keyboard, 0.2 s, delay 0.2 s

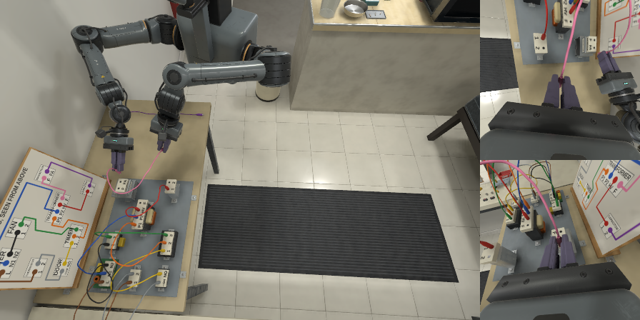R -486 832 374, -9 52 -85, -99 0 11, 10. L -289 749 419, -35 89 -29, -92 -28 27, 10. Base. Camera 986, -1 90 44, 100 1 0

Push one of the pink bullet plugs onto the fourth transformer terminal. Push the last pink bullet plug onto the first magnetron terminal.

R> a3 f5 s18 x10 L> x10
